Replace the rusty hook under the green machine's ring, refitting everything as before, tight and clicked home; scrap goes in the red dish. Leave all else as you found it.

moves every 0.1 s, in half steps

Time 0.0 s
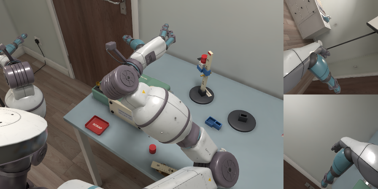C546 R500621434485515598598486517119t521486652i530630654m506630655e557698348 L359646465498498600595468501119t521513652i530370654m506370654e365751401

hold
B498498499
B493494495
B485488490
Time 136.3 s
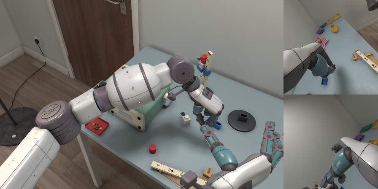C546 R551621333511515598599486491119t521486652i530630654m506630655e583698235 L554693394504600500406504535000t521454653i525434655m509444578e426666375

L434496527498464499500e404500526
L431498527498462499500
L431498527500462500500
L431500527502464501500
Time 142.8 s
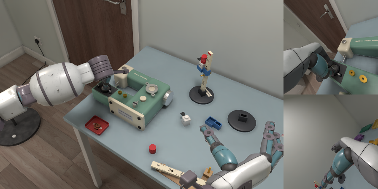C546 R550621333511515598599486491119t521486652i530630654m506630655e583698235 L450706463491599508524510403005t522460653i524424654m509445591e359664378

L500492500m500500502
L500478500
L507460501500502500500t500505500i500495500m500501502
L520448498500506500500t500509500i499492500e515476504
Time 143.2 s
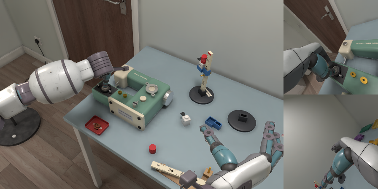C546 R550621333511515598599486491119t521486652i530630654m506630655e583698235 L451700463491599508523510403008t521462653i524421654m509446593e360663378

L531454493500514500500t500512500i499489500e509476502
L533470493498526499500t500512500i498489500
L533490493498534499500t500511500i498489500
L536494495500536497500t500511500i499489500
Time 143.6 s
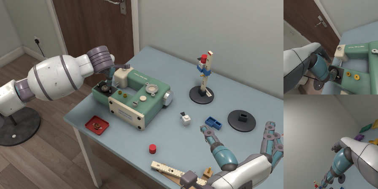C546 R550621333511515598599486491119t521486652i530630654m506630655e583698235 L458695461493599509504509401029t521476653i522407654m509446593e361660379

L541498493500536497500t500511500i500489500
L545498492500536497500t500509500i500491500
L546500490498536499500i500495500
L547500491497536498500e503498500
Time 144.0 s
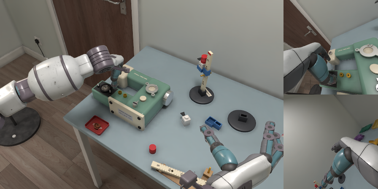C546 R550621333511515598599486491119t521486652i530630654m506630655e583698235 L468694460496599509479508403044t521486653i521397654m509446593e361661379

L546500493498536496500
L546498493498536496500
L546500490500536497500
L547500491500536497500
